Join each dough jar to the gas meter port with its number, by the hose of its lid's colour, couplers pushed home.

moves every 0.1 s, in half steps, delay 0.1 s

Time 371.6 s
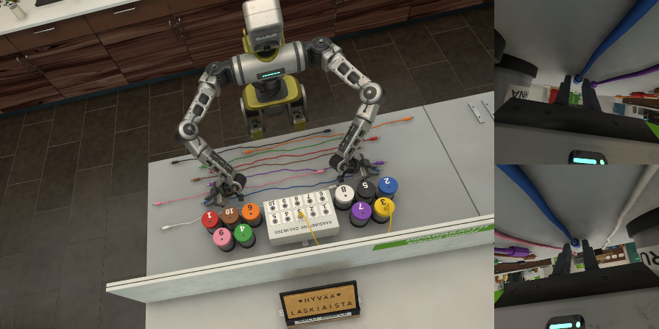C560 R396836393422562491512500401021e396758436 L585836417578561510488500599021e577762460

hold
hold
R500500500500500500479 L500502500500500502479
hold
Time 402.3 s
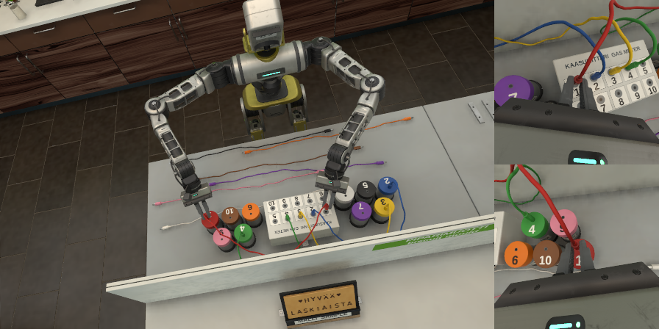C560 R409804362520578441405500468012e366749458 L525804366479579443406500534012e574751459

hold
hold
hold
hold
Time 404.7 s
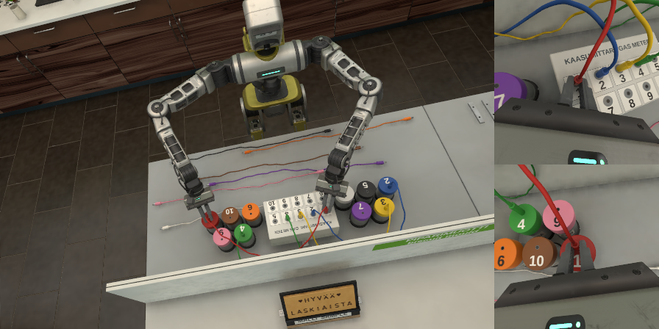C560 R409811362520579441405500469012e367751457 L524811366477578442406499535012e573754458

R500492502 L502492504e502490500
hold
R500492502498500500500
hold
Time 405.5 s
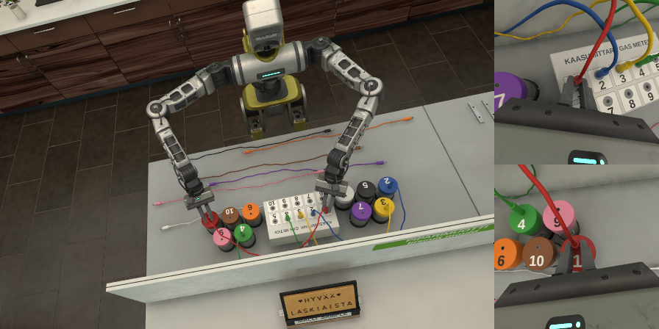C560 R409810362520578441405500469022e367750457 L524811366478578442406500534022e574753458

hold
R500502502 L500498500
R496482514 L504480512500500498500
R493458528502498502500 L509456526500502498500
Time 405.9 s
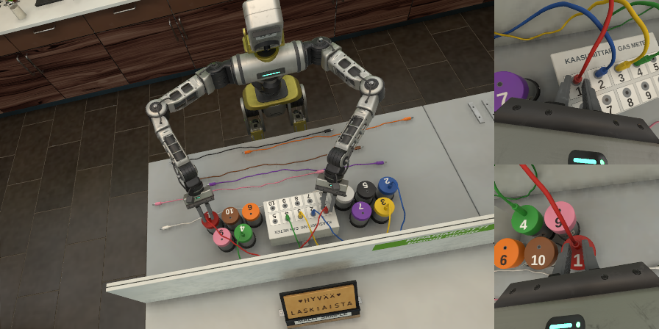C560 R409809363520578441405500469021e366750458 L525809367479578442406500534021e574753459

R493438550508492512500 L515438548506506492500
R494432568515484522500 L520426567512512482500
R494440570519480527500e491472520 L524422583519518475500
R496456564521478529500e500472508 L526428591523522469500
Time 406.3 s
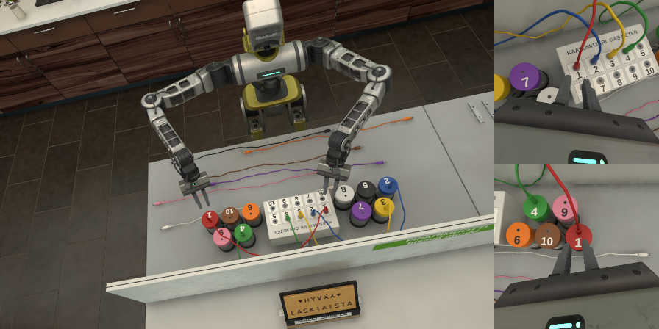C560 R407796374515584448408492461021e362747464 L528795379483583448409506540021e580745464

R498472562523474535500e504478500 L534446587525524467500
R500486564527472539500e510476492 L542466579527524465500
R502496560527472539500 L548488567527524465500e504468516
R500506556527470539500 L550502559525524465500
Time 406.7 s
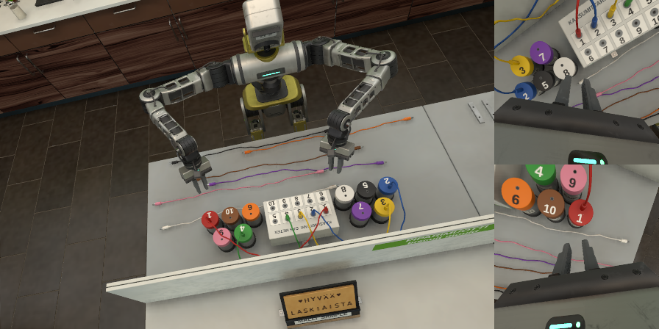C560 R407790388500594465422478442021e362741465 L536784397498594465421519558021e584734470

R501516552527470541500 L555512552525522467500
R501522548527472541500 L557520546525522467500
R501524546527472539500 L559526542523522467500
R499524542525472537500 L561530540523522467500
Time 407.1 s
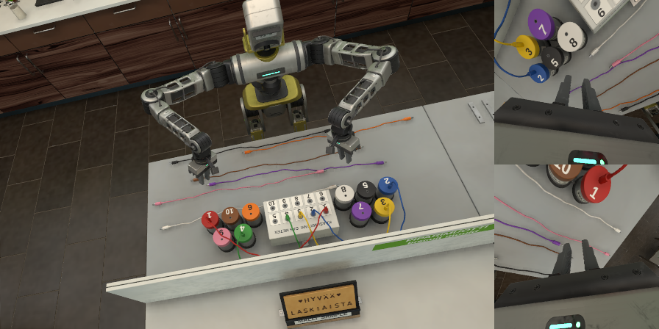C560 R407793399477595481445471422021e367737461 L548787408517597482438525574021e585731473

R499516526517482524500 L567536540525524465500e504500504
R500510512510492512500 L571540540527524463500e502498504
R500516518512488516500 L567540540525524465500
R501528530519478529500 L563540536523522467500
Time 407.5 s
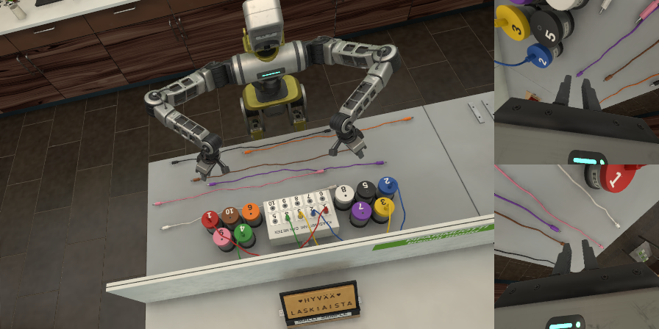C560 R406797405463592488461473412021e371736456 L563795417541591495459523588021e586731474

R503536536525472537500 L561542534523522469500
R501544536527472539500e545496459 L557548530523522469500
R499556534525472539500 L553560527523522467500
R499568532525472539500 L549572527523522467500
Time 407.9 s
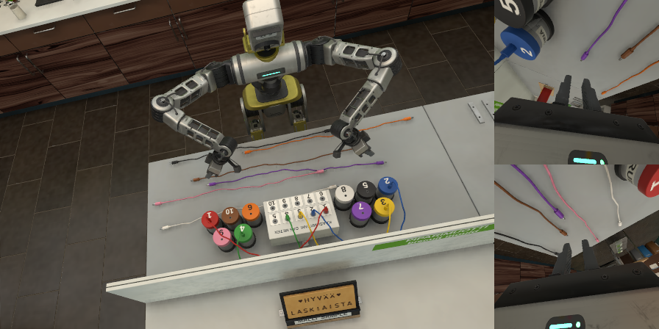C560 R406806412441580494486482403021e378735449 L576805424561579501480514597021e587734473

R499582526523474535500 L541584521521520471500
R500590518519478529500 L532592515517518474500e485560470
R500580510513484520500 L518580508513512480500e485560474
R500558504508492512500 L506558504506506488500e490550484
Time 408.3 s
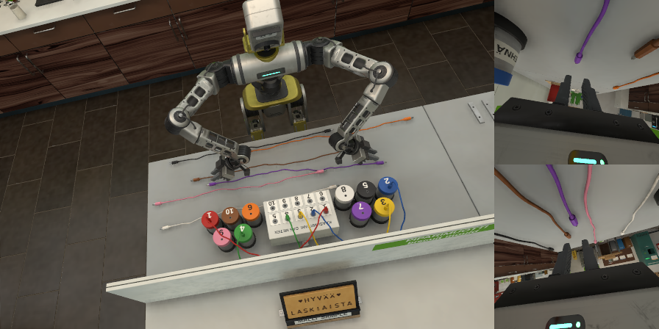C560 R406824417424564493507497400021e391744439 L584824428577564502496502600021e585744468

R500530500504496504500 L500530500502504496500
R500510500 L500510500
hold
hold
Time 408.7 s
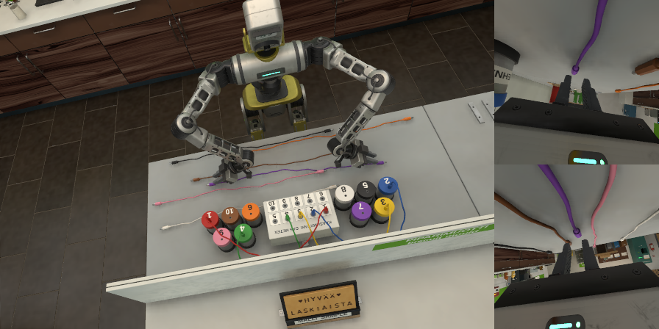C560 R406829418422562492510500401021e396749436 L584830428579562501498500600021e583751465

R492506496 L514506494
R484514492500498500500 L526514491e514518510
R480522491500496500500 L528522493e516528512
R480528493 L524528497e510524506
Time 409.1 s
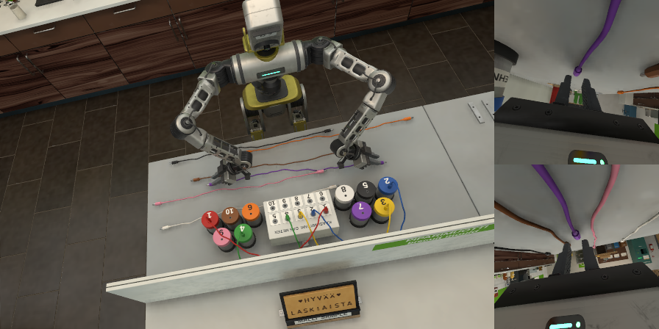C560 R404831416422562491511500401021e395749436 L588832427579562502498500600021e584753466

R484526496e486526504 L516524498e508522502
R492518498e486524504 L508516498e504516502
Le502512502
R500502500 L502502500
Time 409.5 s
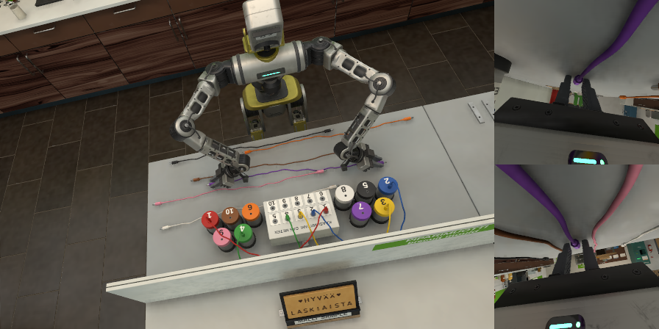C560 R401836416422562491512500401021e393754437 L591836427579562502498500600021e586758468

hold
R500500500
R500500500500500500479 L500502500500500500479
hold
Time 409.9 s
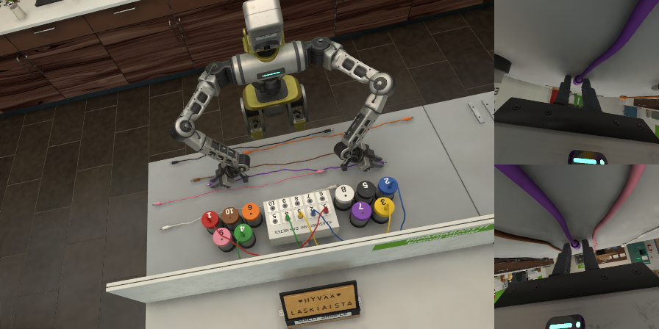C560 R401836416422562491512500401021e393754437 L591836427579562501498500600016e586758468

hold
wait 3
R504478500498502496500 L496480500498496504500
R510450500496504492500 L492452500494494508500
R518424500494508486500 L488422498490490512500
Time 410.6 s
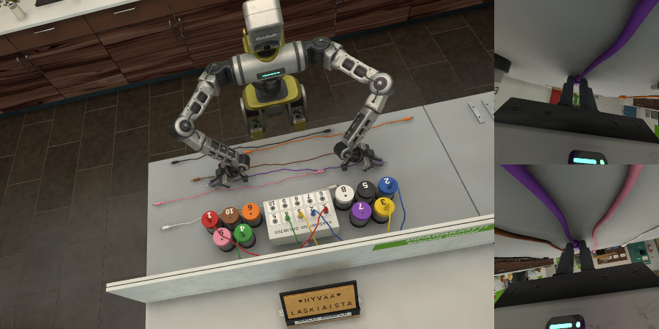C560 R401835416423563491511499401012e392753437 L591835427578562502497501600012e587757469

R524406499493510480500 L486404496486484518500
R530398493489516474500e465442531 L488394492479476523500
R536398489487520470500e471446531 L492392490475472527500
R540406483487522468500 L498400486473470529500
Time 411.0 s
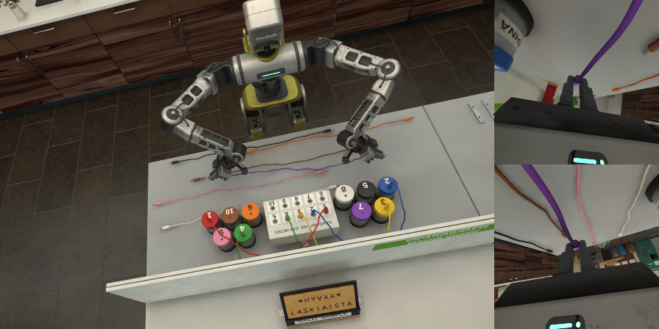C560 R407815415432573492503492400012e384742443 L588815426569572503484511598012e592748476

R543412479485524466500 L500410484473468531500
R545414477483528464500 L502416484473468529500e515474532
R547414475481528461500 L504420482473468529500e511474528
R547418469481526461500 L505422478471468529500e509480524
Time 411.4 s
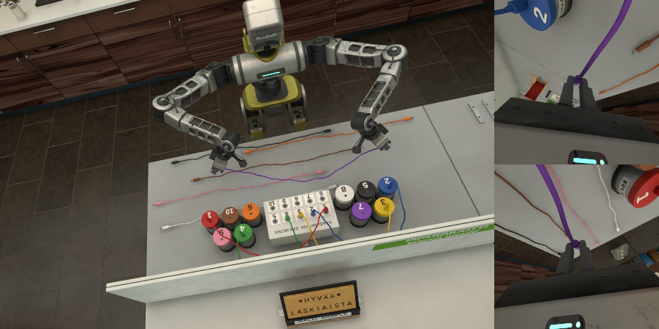C560 R416795411453588494481483403012e380734449 L588794423550586500458524588012e597741484

R549422465483526462500 L505424474471468529500e507484522
R549426457483526464500 L505428466471468531500
R551432449483526464500 L505430456471468531500
R554438439483526464500 L506438444471468531500
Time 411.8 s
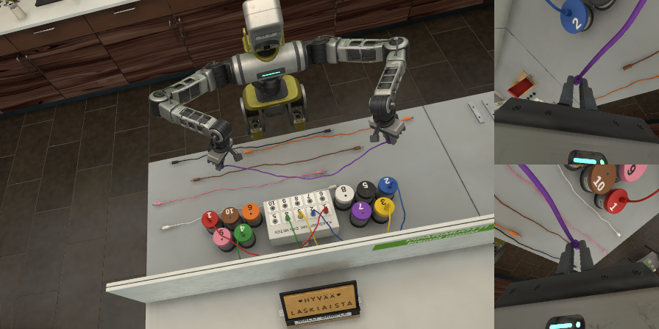C560 R427778404478597489456480412012e380730451 L589778417530595490433529568012e598737489

R556446428483524464500e526486487 L504446432471468529500
R558456414483524464500e537488479 L504454418473468529500
R559462402481524465500 L505464408473470529500
R557476394483522468500 L507478406475472525500
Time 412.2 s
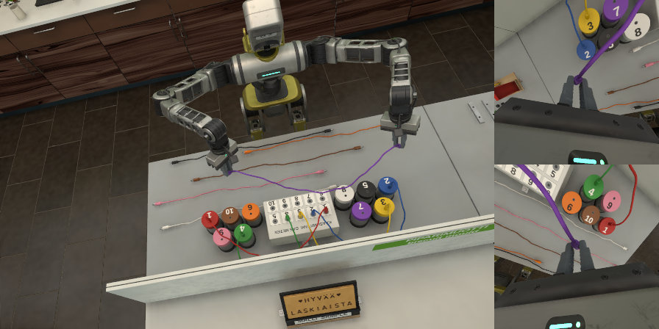C560 R439765388502598479436485425012e386727447 L590765403512596475413522543012e595735484

R557486390485520470500 L504486410477476521500
R557494388487518472500 L502492412480480517500
R557496394487516476500e581514464 L500496416482482515500
R556500418489512480500e575510474 L492500424484486516500
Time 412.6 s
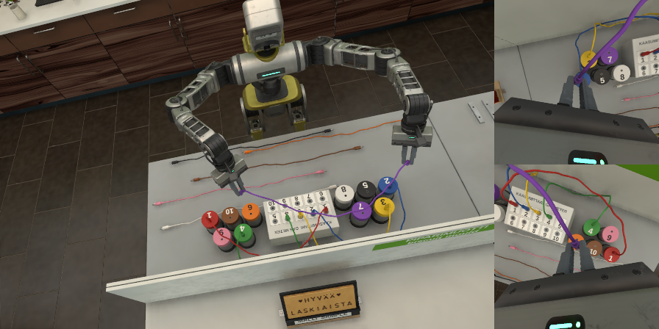C560 R452761365521592467422495437012e400729439 L591761383501592461403511523012e586735472

R558502444492508484500 L484502432486488514500
R557504458496504486500 L480502435488488512500
R573508476500500488500 L460510443490492512500
R596518501504494490500 L435520454492500510500
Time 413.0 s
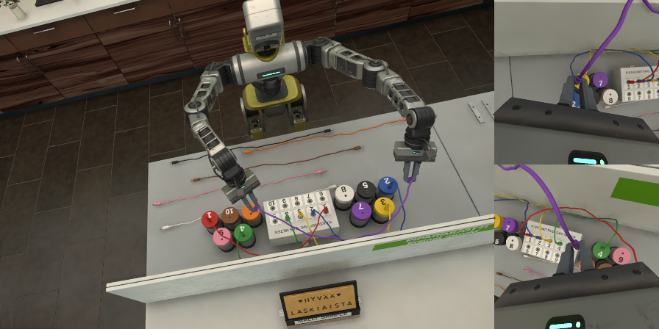C560 R465761351531587461418503443012e417732434 L588761367496587451401502512012e572735460

R611520527508490494500 L435522472494504506500
R611522547512486496500 L448516491496504504500e524508509
R607524555514484498500 L456516501498504502500e526504511
R604526557512482498500 L450518501500506502500e516504508
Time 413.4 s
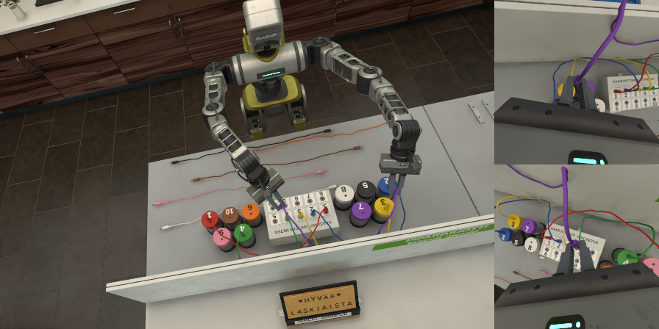C560 R487765355537587469422511438012e432735433 L575766360491584447401497513012e570738459

R585530550504486498500 L450528501498508500500e522514511
R553534539496492498500 L460538503496506500500
R529536535490496498500e446504491 L464542505494504500500
R525536535488496496500e446500495 L466544505494504500500
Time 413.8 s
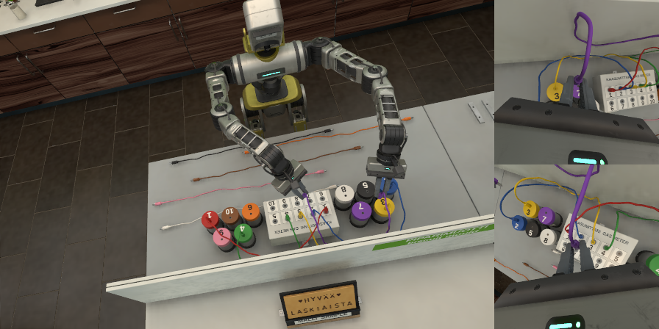C560 R505772366541588476429514431012e437738433 L565771361488583446402498518012e575741461

R519548535482498496500 L474550507494502500500
R511564536474500497500 L484560510492502500500
R507576538472498497500 L490570508492500500500
R505586528482498498500 L494586506494500500500e518534508
